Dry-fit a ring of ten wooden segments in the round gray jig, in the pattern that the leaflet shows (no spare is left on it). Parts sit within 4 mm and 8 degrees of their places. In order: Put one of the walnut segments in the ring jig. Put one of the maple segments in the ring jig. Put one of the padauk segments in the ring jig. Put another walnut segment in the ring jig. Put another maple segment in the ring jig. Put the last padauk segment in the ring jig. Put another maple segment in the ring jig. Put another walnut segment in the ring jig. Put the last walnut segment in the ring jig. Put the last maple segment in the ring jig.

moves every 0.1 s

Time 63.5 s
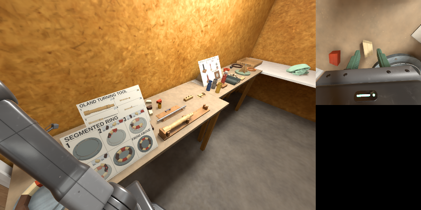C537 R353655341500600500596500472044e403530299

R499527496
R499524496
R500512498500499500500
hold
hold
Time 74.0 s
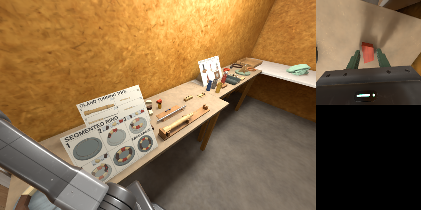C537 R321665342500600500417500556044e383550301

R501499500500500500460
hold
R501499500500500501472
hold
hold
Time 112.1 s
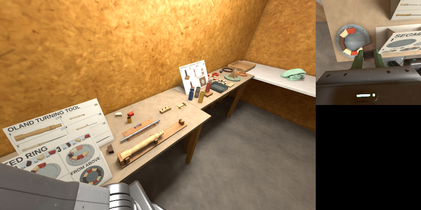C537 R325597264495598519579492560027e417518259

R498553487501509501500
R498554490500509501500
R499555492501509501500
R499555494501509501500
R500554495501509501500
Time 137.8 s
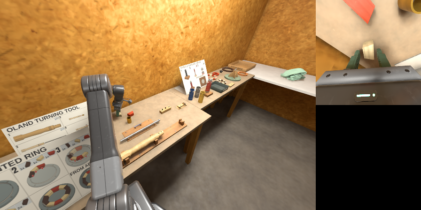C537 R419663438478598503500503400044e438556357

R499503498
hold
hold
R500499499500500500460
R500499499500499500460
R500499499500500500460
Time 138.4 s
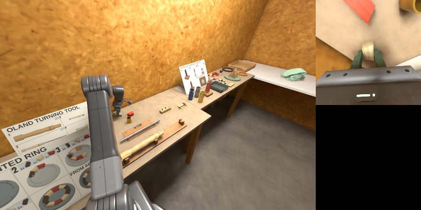C537 R418664438478598503501503400028e438556357

R500499499500500500470
hold
hold
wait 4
R500486499
R500471498501498500500
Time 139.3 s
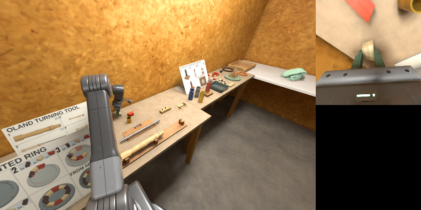C537 R419660438478598503501503400027e438555357

R500456498502493499500
R499447497503488498500
R499443497503485497500
R499442496503484497500
R498443495502484497500
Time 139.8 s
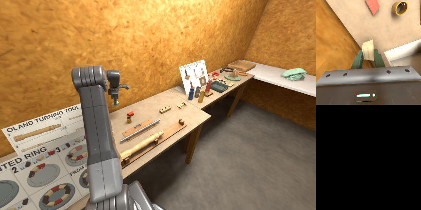C537 R418632437481598503525508404027e439544348

R498443493502484497500
R498444492502484497500
R497443490502484498500
R495444488502485498500
R494445485502485497500
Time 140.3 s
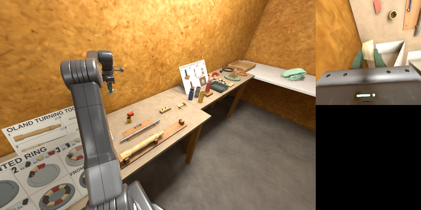C537 R417605433485599502550509414027e439536340

R493446482502484497500
R491450477502484498500
R485462467501484498500
R480475458501484497500
R476488452501484497500
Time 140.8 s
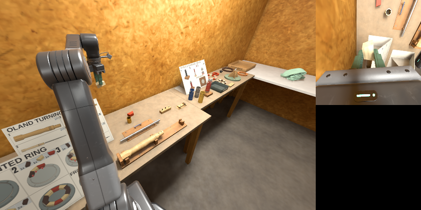C537 R410582418490599501574509433027e438526327

R474496450501484497500
R473499450501485498500
R473499450501485498500
R472499450501484498500
R471499450500484498500
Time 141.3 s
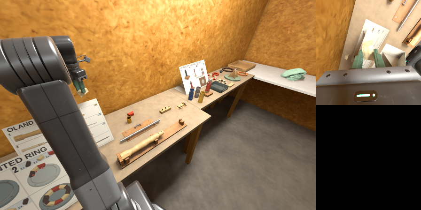C537 R393581390494600502592506460027e437516307

R471499451500484498500
R471499452500484498500
R470500452500484498500
R469500452500484498500
R469499452500484498500
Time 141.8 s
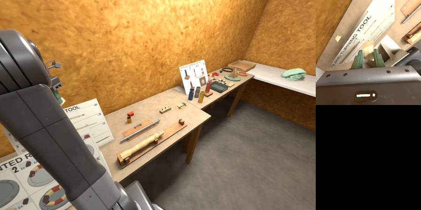C537 R376582364499600501599501489027e436513294

R469499453499484498500
R469499453499484498500
R469499454499485498500
R469499454499485498500
R468500454499484498500
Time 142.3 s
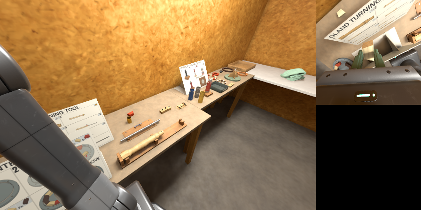C537 R358581340503600500598497519027e432513287

R468500454499484498500
R468499454498484498500
R468499454498484498500
R468500455498484498500
R468500455498484498500
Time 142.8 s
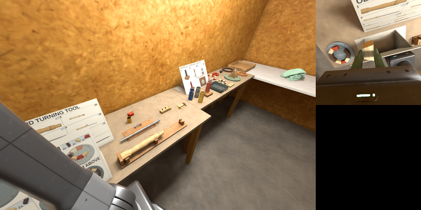C537 R340582316508600499588493547027e422516281

R468499455498484498500
R468499454498484498500
R468500454498485499500
R469500454498485499500
R470501455498484498500
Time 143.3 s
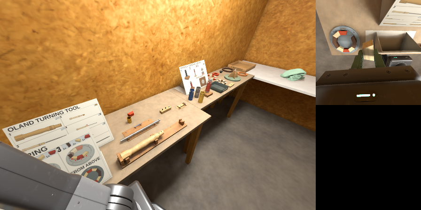C537 R323582294511599499572492569027e407523274

R473512458497484498500
R476525463497484498500
R482538472497485499500
R487547479497485499500
R492551484497484498500
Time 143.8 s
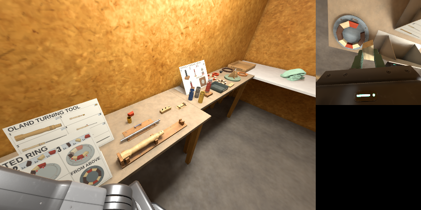C537 R310600276516599498546494589027e394532267

R494553487497484498500
R495555490497485499500
R496555493497485499500
R498554495497484498500
R499554496496484498500
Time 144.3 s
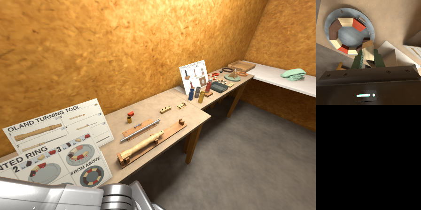C537 R307630271521598498517498598027e384542264

R500550497496486499500
R501544498497488499500
R501533499498491500500
R501523500499494500500
R501510500499497500500
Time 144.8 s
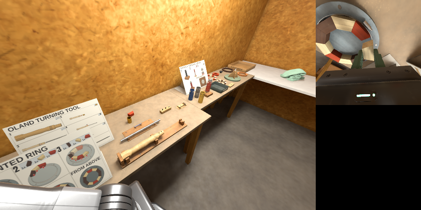C537 R307649270523597497500503600027e377551263

R501502500500499500500
hold
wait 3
R502499500
R503499501
hold
